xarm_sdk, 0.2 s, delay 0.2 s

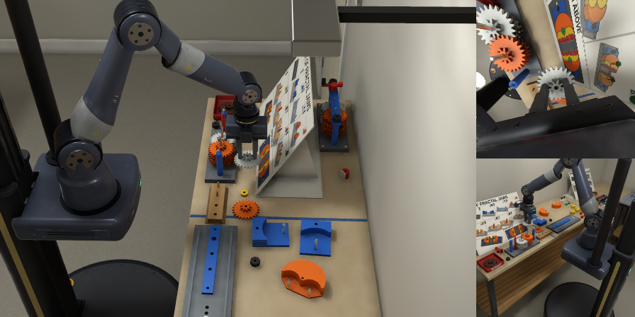R 482 134 919, 1 0 -100, 100 -3 1, 30. Base. Camera 527 -1120 2022, -4 75 -67, 100 4 -2
arm.set_servo_cartesian([482.5, 134.3, 918.7, 179.7, 0.3, 88.4])
arm.set_gripper_position(234)
base.move(0.0, 0.0, 0.0)

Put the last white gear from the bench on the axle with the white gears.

arm.set_servo_cartesian([444.5, 218.4, 956.9, 180.2, -0.4, 84.6])
arm.set_gripper_position(158)
base.move(0.1, 0.0, 0.0)
